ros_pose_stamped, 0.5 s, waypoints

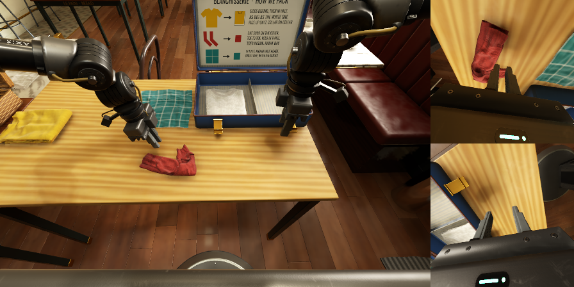R 491 -198 173, 0 0 -100, -99 16 1, 43. L 507 197 77, -3 -25 -97, 100 -7 -1, 14. Base. Head 0 52. Camera 125 0 559, 61 0 -79, 0 -100 0
right_pose: {position: {x: 0.4913, y: -0.1980, z: 0.1725}, orientation: {x: 0.647, y: -0.762, z: -0.003, w: 0.000}}
right_gripper: {position: 0.0427}
left_pose: {position: {x: 0.5067, y: 0.1970, z: 0.0765}, orientation: {x: 0.726, y: 0.677, z: -0.095, w: 0.081}}
left_gripper: {position: 0.0138}
base: {forward: 0.0000, left: 0.0000, turn_left: 0.000}
head: {pan: 0.001, tilt: 0.909}

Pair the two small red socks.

right_pose: {position: {x: 0.4913, y: -0.1985, z: 0.1728}, orientation: {x: 0.647, y: -0.762, z: -0.003, w: 0.000}}
left_pose: {position: {x: 0.5067, y: 0.2010, z: 0.0665}, orientation: {x: 0.708, y: 0.695, z: -0.092, w: 0.089}}
base: {forward: 0.0000, left: 0.0000, turn_left: -0.001}
